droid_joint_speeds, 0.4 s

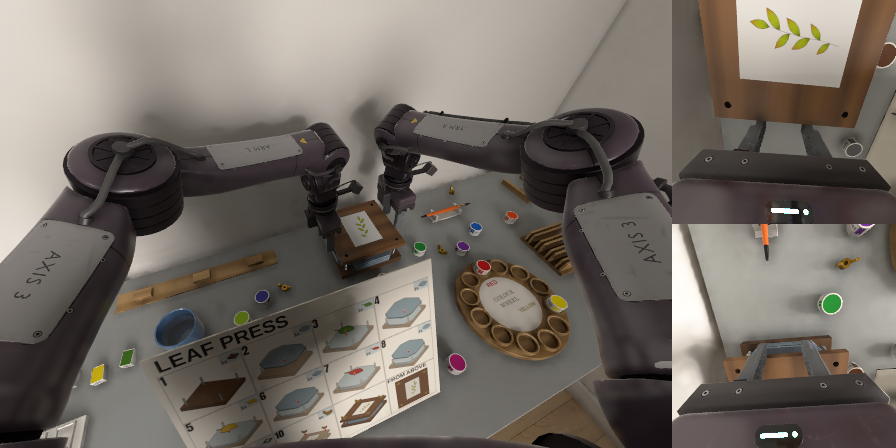R joints 101 15 -123 56 -72 22 23, 631 -194 84, 2 -7 -100, -95 -31 0, 50. L joints 97 1 -112 60 -73 17 79, 569 -4 75, 0 -2 -100, -95 -31 0, 50. Torso joints 696. Base. Camera 138 -6 606, 67 -4 -74, -6 -100 0

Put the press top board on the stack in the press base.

[-0.02, 0.00, 0.00, -0.01, 0.01, -0.01, 0.00, 0.55, -0.01, 0.00, -0.01, -0.01, 0.01, -0.01, 0.00, 0.54, 0.000, 0.000, 0.000, 0.000]
